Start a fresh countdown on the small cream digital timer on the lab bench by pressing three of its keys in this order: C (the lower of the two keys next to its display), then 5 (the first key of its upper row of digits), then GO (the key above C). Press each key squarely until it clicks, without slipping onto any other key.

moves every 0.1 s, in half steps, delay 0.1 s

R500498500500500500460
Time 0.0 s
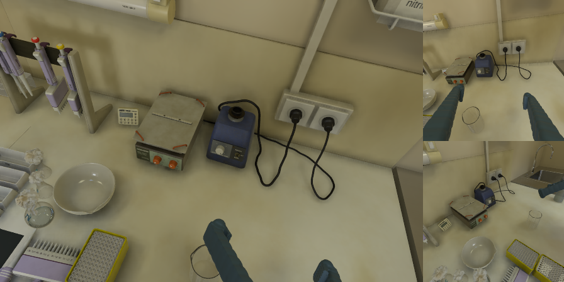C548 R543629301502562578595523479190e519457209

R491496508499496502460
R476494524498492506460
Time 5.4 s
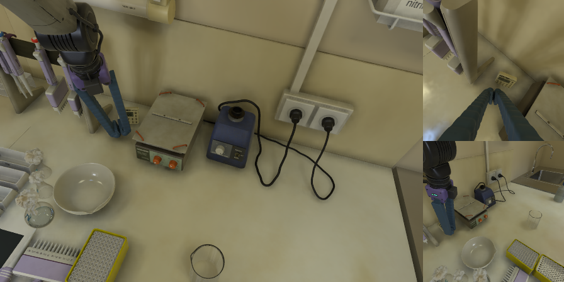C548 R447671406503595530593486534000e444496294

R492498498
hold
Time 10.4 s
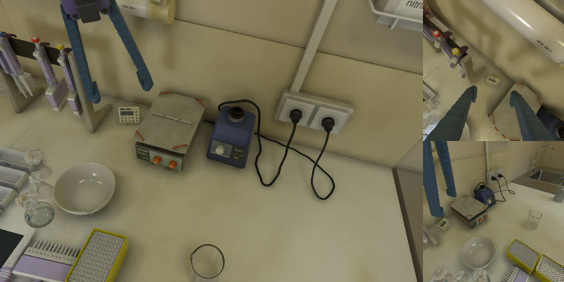C548 R455627403503596529593487534110e449474276

hold
hold
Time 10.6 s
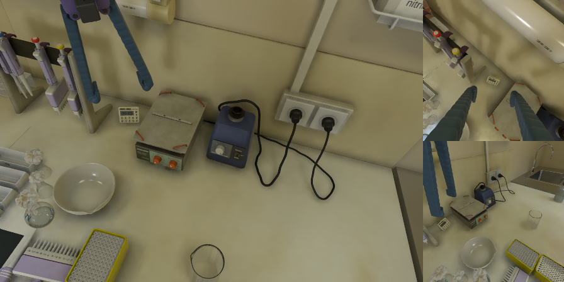C548 R455627403503596529593487534110e449474276

hold
hold
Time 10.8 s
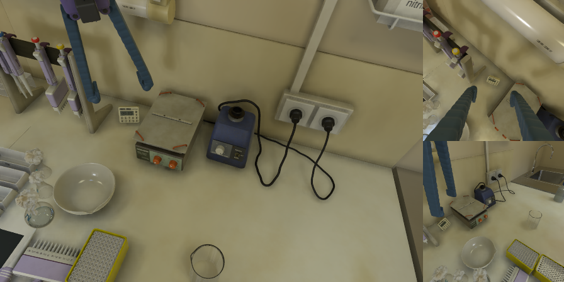C548 R455627403503596529593487534110e449474276

hold
hold
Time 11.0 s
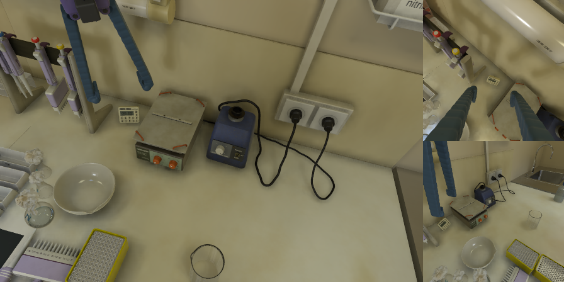C548 R455627403503596529593487534110e449474276

done
